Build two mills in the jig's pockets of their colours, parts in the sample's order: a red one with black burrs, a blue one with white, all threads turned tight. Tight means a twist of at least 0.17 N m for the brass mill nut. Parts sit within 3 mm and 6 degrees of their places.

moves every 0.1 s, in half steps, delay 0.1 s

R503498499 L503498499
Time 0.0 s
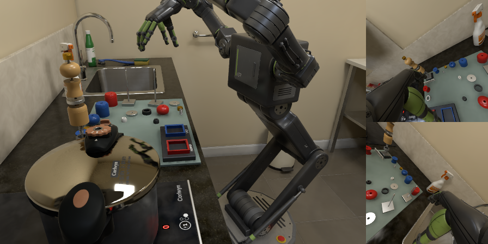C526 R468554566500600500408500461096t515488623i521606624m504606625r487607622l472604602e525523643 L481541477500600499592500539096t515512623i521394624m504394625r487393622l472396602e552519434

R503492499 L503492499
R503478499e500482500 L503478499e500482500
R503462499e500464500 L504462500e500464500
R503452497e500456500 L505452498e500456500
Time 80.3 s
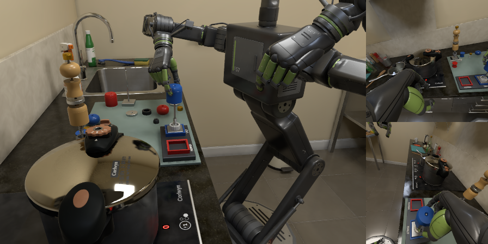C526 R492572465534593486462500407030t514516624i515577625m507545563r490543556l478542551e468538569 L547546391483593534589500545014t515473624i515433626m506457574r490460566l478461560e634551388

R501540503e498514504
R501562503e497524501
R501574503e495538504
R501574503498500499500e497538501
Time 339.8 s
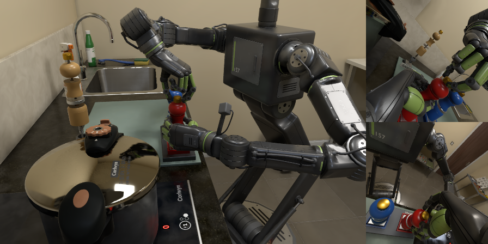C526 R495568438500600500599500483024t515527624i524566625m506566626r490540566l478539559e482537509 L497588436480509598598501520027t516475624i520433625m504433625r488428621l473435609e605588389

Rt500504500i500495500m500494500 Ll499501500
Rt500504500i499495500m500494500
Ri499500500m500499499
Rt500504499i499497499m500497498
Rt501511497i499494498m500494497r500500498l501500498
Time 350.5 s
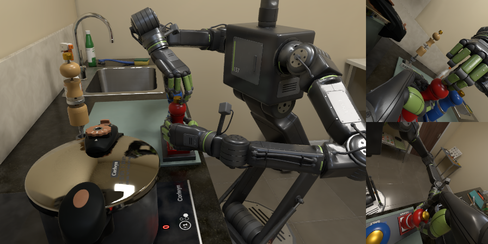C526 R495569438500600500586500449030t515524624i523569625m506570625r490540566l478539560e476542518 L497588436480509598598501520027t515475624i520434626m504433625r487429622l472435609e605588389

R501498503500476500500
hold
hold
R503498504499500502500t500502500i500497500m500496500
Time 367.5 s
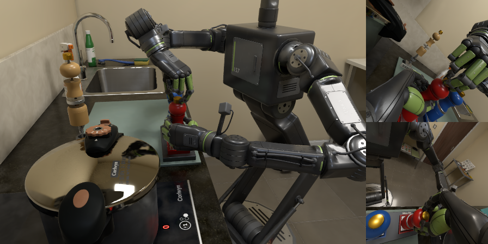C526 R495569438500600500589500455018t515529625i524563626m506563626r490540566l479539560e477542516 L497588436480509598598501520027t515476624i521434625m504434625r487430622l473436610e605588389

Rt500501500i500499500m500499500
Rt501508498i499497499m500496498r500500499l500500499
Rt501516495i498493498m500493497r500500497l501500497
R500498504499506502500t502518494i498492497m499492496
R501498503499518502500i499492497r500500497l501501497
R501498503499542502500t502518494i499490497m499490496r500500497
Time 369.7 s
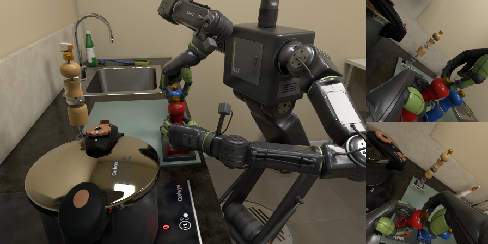C526 R496570438500600500401500515014t514531624i524561625m506560625r490543556l478542551e494515505 L496588436480509598598501520027t516475624i521434625m504434625r487429622l473436610e605588389

hold
hold
hold
R501494503501486498500t502512497i499494498m500496498
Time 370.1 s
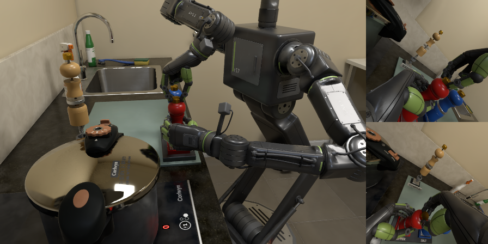C526 R496569438499600500402499518014t514531624i524561625m506560625r490543556l478542551e495515505 L496588436480509598598501520027t516475624i521434625m504434625r487429622l473436610e605588388

R501494503501468498500t500503500i500499500m500499500
R498496504501438498500t500499500i500502500m500502500
R500498504502410496500t499497500i500504500m500504500e449498563
R502500505503398495500t499496499i500507500m500509500r500499501l500500501
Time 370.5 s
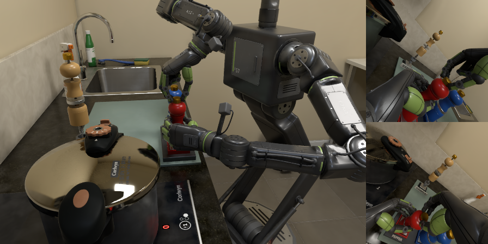C526 R495569438499600500403499475021t515526625i524563625m506561625r490543556l478542551e488514514 L497588436480509598598501520027t515476624i521434625m504434625r487429622l473436610e605588389

R503500504503396495500t499496499i500506500r500497503l500499503
R505502503502396496500r500498506l501497504e446534569
R506500501502396496500t501500500r500499506l501498505
R506498501502400496500i499501500r500500503l500499503
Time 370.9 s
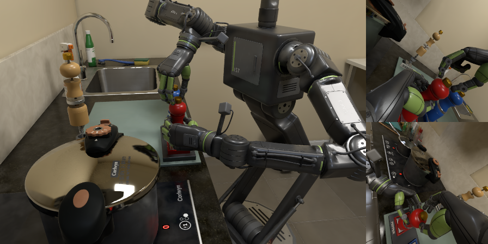C526 R495569438499600501448500414031t514523624i524569625m506569625r490540562l479539555e476521529 L497588436480509598598501520027t515476624i521434625m504434625r487430622l473436610e605588389

R505498503500404496500r500500502l500500502
R505498503500406496500t500501500r500500502l500500502
R504498502500406496500l501500502
R502498501502404496500r500500502 Li499519493r500506498
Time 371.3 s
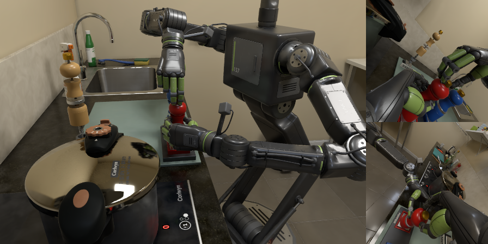C526 R495569438500600501508501400030t515524624i523570625m506569625r490540564l478539558e471530533 L497588436480509598598501520027t515476624i521434625m504434625r487430622l473436610e605588389

R501498503501404498500r500500502l501500502
R504496502501402498500
R503496504501400498500l500500501 Lm501510496r501504499
R503496504499422497500
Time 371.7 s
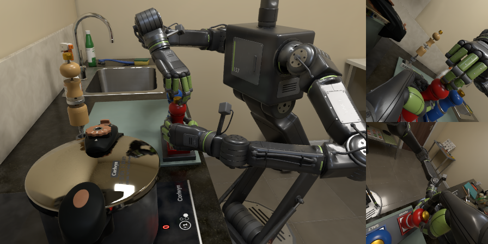C526 R495569438500600501580500439030t515524624i523570625m506569625r490540566l479539560e474543520 L497588436480509598598501520027t515476624i520434625m504434625r487430622l473436610e605588389

R503498504498462499500e517496468
hold
hold
hold
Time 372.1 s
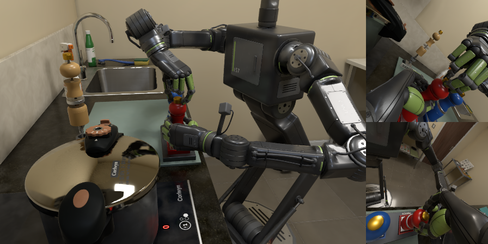C526 R496569438501600500589499454030t515524624i523570625m506569625r490540566l479539560e476542517 L497588436480509598598501520027t515475624i520434625m505434625r488430622l473436610e605588389

Rt500505500i500495500m500495500
hold
Ri500495500m500495500
Rt500504500i500495500m500495500
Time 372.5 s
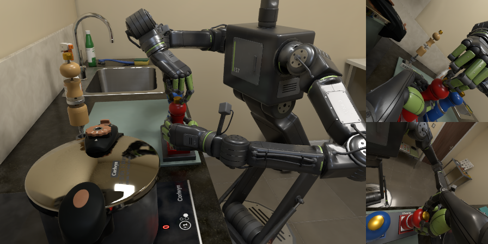C526 R495569438501600500588500453022t515528624i523565625m506565625r490540566l479539560e476542517 L497588436480509598598501520027t515476624i520434625m505434625r488430622l473436610e605588389

Rt500504500i500495500m500495500
Rt500499500i500495500m500500499
Rt500504499i500498499m500497498
Rt501512497i499496498m500494497r500500498l500501498
Rt501514496i499495498m500493498r500500497l501500497
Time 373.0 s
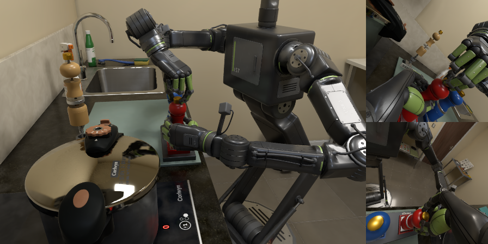C526 R496569438500600500588500453017t515530624i524561625m506562625r490541566l479539559e476542517 L497588436480509598598501520027t515475624i520434625m505434625r488430622l473436610e605588389

Rr500500497l501500497
R501496503500508500500i499494498m500493497r500500497l501501497
R501496503499520502500t501512496i499493498m500492497r500500497l501501497
R500498504499544502500t501513496r500500497
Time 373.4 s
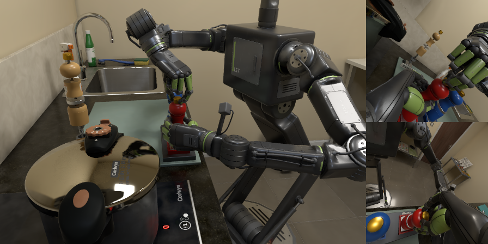C526 R495569438500600500585500447016t515531624i524561625m506562625r490541561l479540555e475542518 L497588436480509598598501520027t515475624i520434625m505434625r488430622l473436610e605588389

R500498504499574502500r500500497l500500498
R500498504499592502500t501515496l500500498e477470565 Lt503470490r500504499l496502499
R500498504498596504500t501516495i498492498m499491497r500501497l500500498
R500500504496594503500t501518494i498491497l500501498
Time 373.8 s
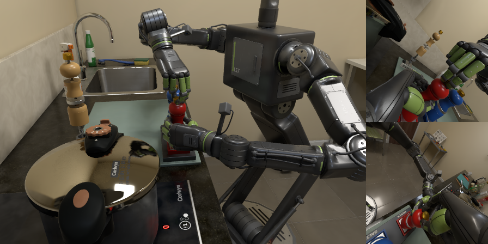C526 R495569438500600501546501411015t515531624i524561625m506562625r490540559l479540553e471539528 L497588436480509598598501520027t515475624i520434625m505434625r488430622l473436609e605588389

R498500504497592501500m500490496
R498498504499590502500r499501499
R496498503499592502500l500501499e526434484
R495498504498596504500
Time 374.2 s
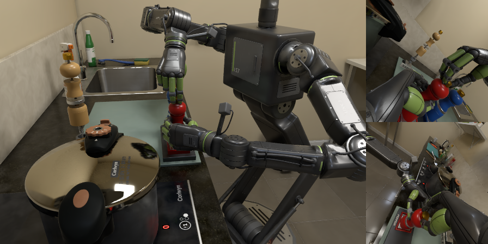C526 R496569438500600500479500402015t515531624i524561625m506561625r490542557l479541551e472527533 L496588436480509598598501520027t515475624i520434625m505434625r487430622l473436609e605588389

R497496505498598504500t502517494r500501499
R498496504496598503500
R496496503496598503500
R498494504499600502500e550494422
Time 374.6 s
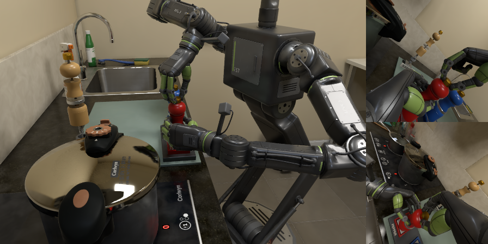C526 R496569438500600500419500441015t515531624i524561625m507561625r490543556l478542550e481516524 L496588436480509598598501520026t516475624i520434625m505434625r487429622l473436609e605588389

R500494504499600502500m499492497
R500494504499590502500
R500492504499554502500
Rt505518495
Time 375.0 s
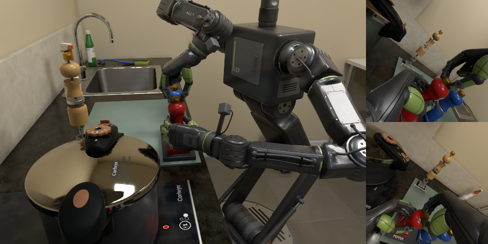C526 R496570438500600500400500505015t513531624i524560625m506561625r490543556l478542550e491516508 L496588436480509598598501520026t516475624i520434625m505434625r487429622l473436609e605588389

hold
hold
Rt506519494m500493497
hold
